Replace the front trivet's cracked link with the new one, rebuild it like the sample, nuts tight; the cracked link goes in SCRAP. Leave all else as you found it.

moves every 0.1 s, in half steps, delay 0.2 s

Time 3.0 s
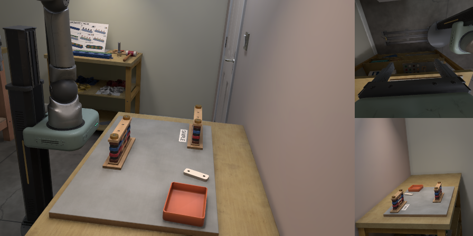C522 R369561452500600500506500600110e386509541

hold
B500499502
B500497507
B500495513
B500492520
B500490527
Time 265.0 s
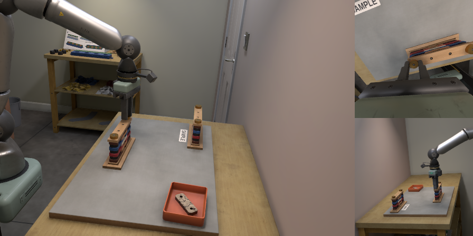C522 R463598484500600500472500404024e380509465

R500500500500600500500
R500500500500602500500
R500500500500602500500
R500500500500604500500
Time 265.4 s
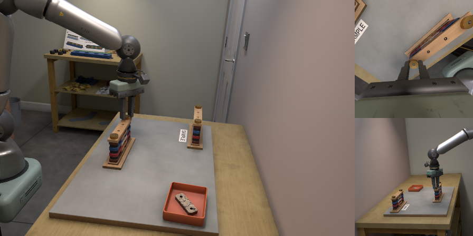C522 R463598484500600500421500438024e380509466

R500500500500602500500
R500500500500602500500
R500500500500604500500
R500500500500602500500
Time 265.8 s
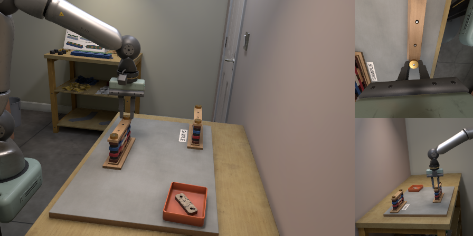C522 R463598484500600500401500512024e380509466

R500500500500602500500
R500500500500602500500
R498500499500602500500
R498500499500602500500
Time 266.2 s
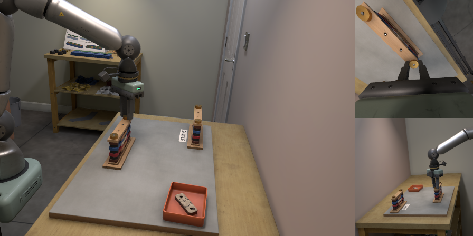C522 R463598484500600500439500579024e380509466

R500500500500604500500
R501500498500602500500
R500500500500602500500
R500500500500602500500
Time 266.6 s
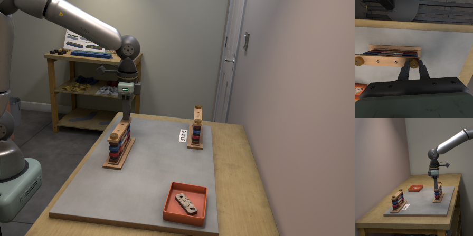C522 R463598484500600500514500599024e380509466

R500500500500602500500
R500500500500604500500
R500500500500602500500
R500500500500602500500
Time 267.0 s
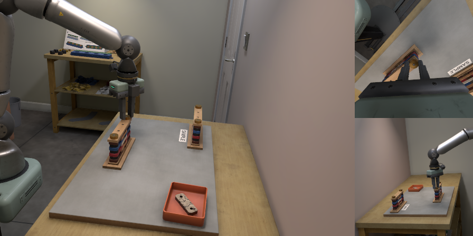C522 R463598484500600500580500560024e380509467

R500500500500602500500e501498494
R500500500500602500500
R501500498500604500500
R500500500500602500500
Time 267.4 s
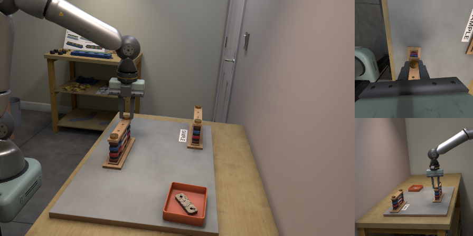C522 R463598484500600500599500485024e380509466

R500500500500602500500
R500500500500596500500
R500500500500558500500
R500500500500520500500
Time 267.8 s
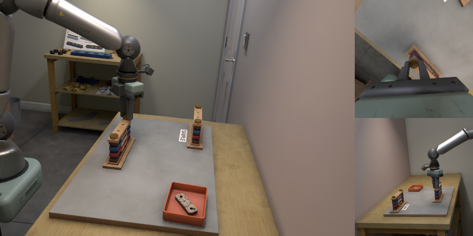C522 R463598483500600500560500420024e380509467

hold
hold
R500500500500498500507
hold
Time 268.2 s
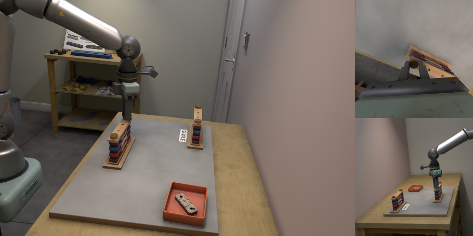C522 R463598483500600500545500411024e380509467

R500500500500492500500
R500500500500454500500
R500500500500414500500
R500500500500396500500
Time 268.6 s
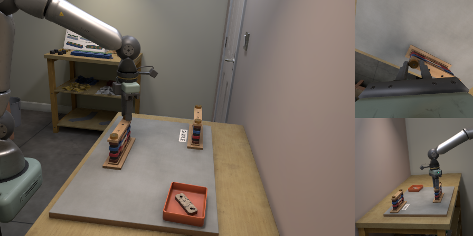C522 R463598484500600500552500414031e380509467

R500500500500392500500
R500500500500392500500
R500500500500392500500
R500500500500392500500
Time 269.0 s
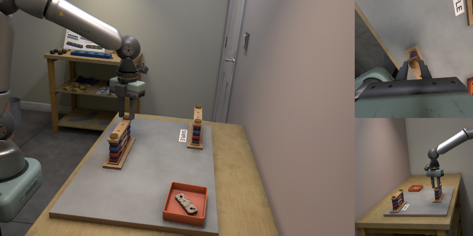C522 R463598483500600500597500477031e380509466

R500500500500392500500
R500500500500392500500
R500500500500390500500
R500500500500392500500
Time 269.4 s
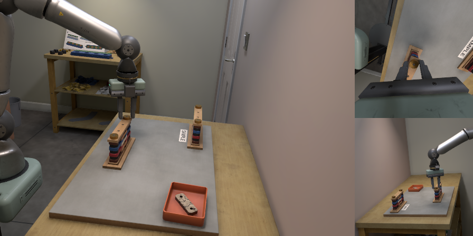C522 R463598483500600500582500557031e380509466

R500500500499392502500
R500500500499392502500
R500500500500392500500
R500500500500392500500
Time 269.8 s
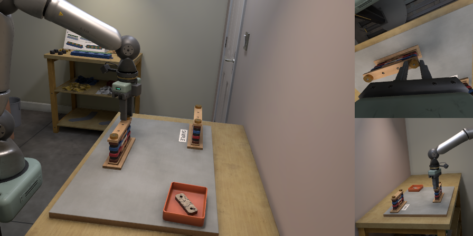C522 R463598483500600500513500599031e380509466

R500500500500392500500
R500500500500392500500
R500500500500392500500
R500500500500392500500
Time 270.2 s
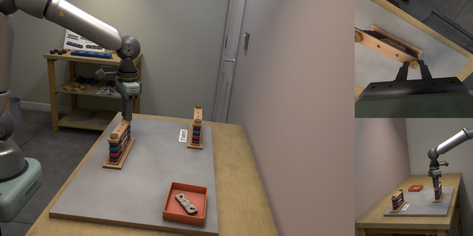C522 R463598483500600500435500576031e380509466

R500500500500392500500
R500500500500392500500
R500500500500392500500
R500500500500390500500
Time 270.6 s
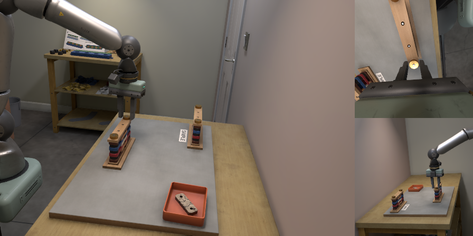C522 R463598483500600500400500503031e380509465

R500500500500392500500
R500500500500392500500
R500500500500392500500
R500500500500392500500
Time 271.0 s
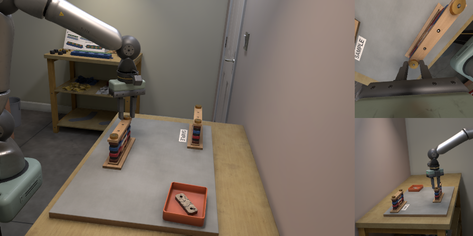C522 R463598483500600500431500428031e380509465

R500500500500400500500
R500500500500438500500
R500500500500478500500
hold
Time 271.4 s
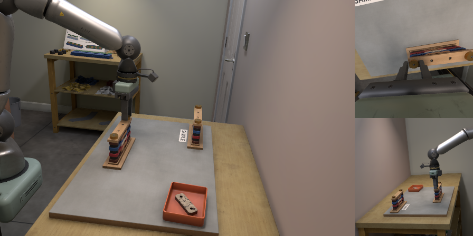C522 R463598483500600500499500400031e380509465

R500500500500502500469
hold
hold
hold
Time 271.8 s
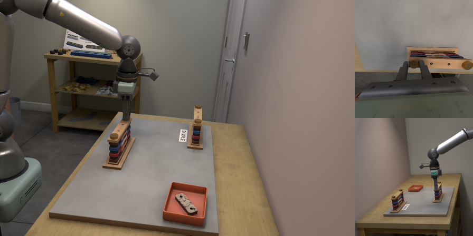C522 R463598484500600500503500400023e380509465

R500500500500506500500
R500500500501544498500
R500500500501584498500
R500500500500598500500
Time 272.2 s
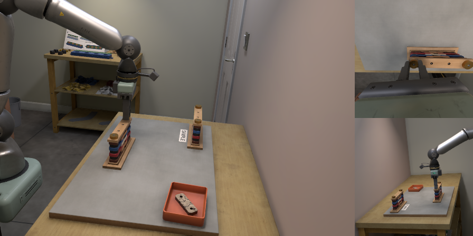C522 R463598484500600500496500400022e380509465

R500500500500602500500
R500500500500602500500
R500500500500602500500
R500500500500602500500
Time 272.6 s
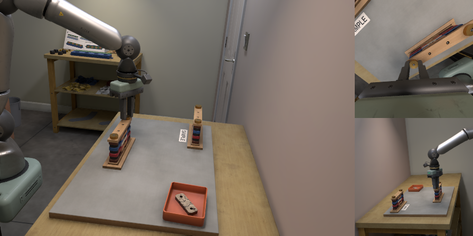C522 R463598484500600500429500430022e380509465

R500500500500602500500
R500500500500602500500
R500500500500604500500
R500500500500604500500
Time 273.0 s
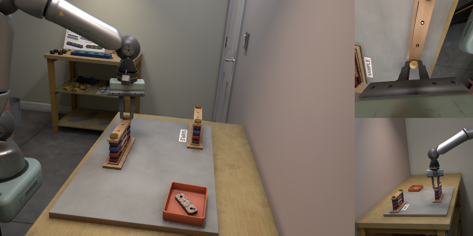C522 R463598484500600500400500501022e380509466

R500500500500602500500
R500500500501602498500
R500500500501604498500
R500500500500606500500
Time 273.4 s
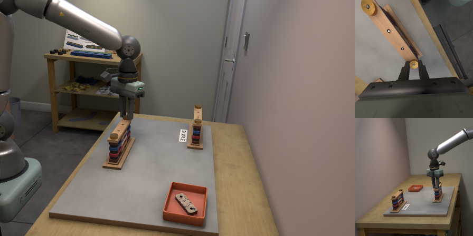C522 R463598483500600500430500571022e380509466

R500500500500606500500
R500500500500606500500
R500500500500608500500
R500500500500608500500
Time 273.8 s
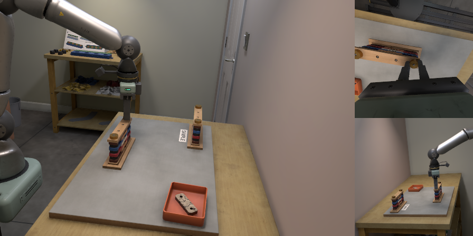C522 R463598483500600499500501600022e380509466

R500500500501610498500
R500500500501608498500
R500500500500606500500
R500500500500604500500
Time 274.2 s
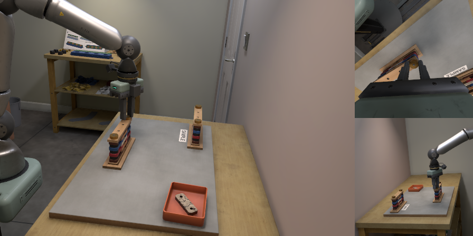C522 R463598484500600500572500569023e380509467

R500502500500606500500
R500500500500606500500
R500500500500606500500e499500493
R498500499501604498500
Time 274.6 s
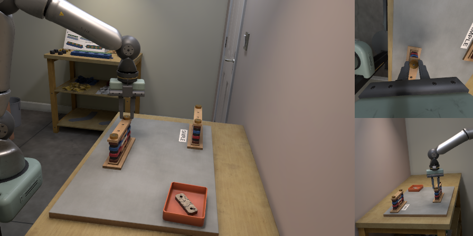C522 R463598484500600499600500498023e380509467

R499500497500600500500
R499500502500562500500
R500502500500522500500
hold
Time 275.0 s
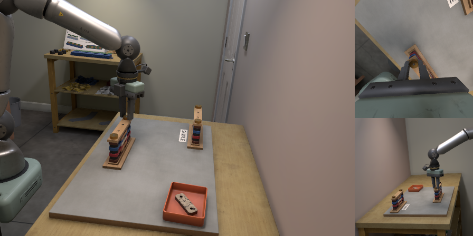C522 R463598484500600500573500432023e380509467

hold
R500502500500500500510
R500502500500500500508
hold
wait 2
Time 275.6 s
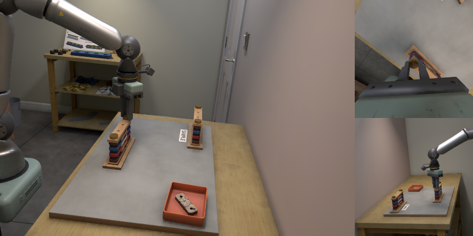C522 R463598484500600500570500429023e380509467

hold
hold
hold
R500498500500478500500
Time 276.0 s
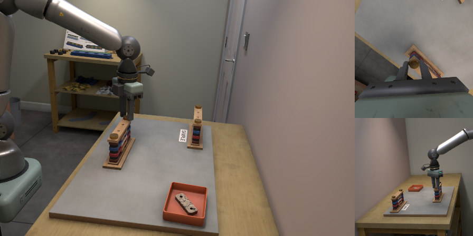C522 R463599484500600500570500429031e380509467

R500498500500442500500
R500500500500416500500
R500500500500408500500
R500500500500408500500
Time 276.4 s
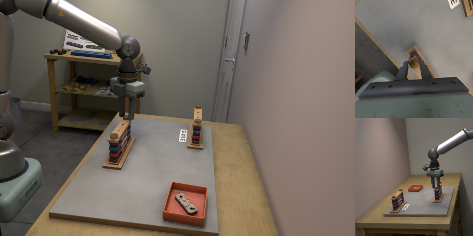C522 R463599484500600500592500461031e380509466

R500500500500408500500
R500500500500408500500
R500500500500408500500
R500500500499408502500
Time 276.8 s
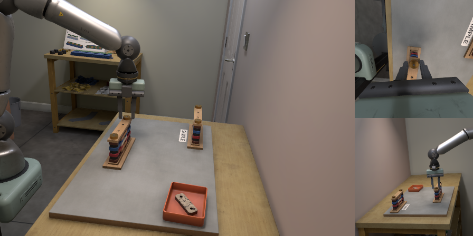C522 R463598484500600500595500530031e380509466

R500500500499408502500
R500500500500430500500
R500500500500468500500
R500500500500492500500
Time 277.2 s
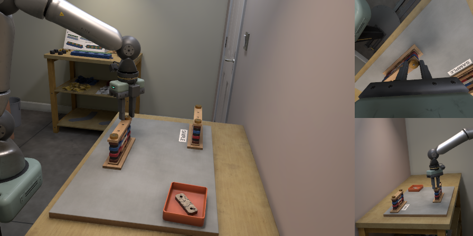C522 R463598484500600500558500582031e380509466

hold
R500500500500502500469
hold
R500500500500500500500
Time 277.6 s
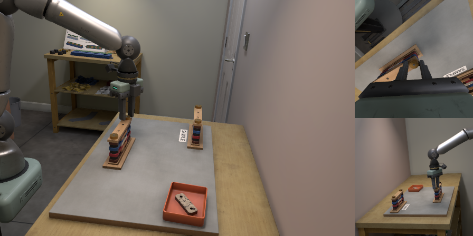C522 R463598484500600500555500583024e380509466

hold
R500500500500522500500
R500500500500562500500
R500500500500590500500
R500500500500598500500
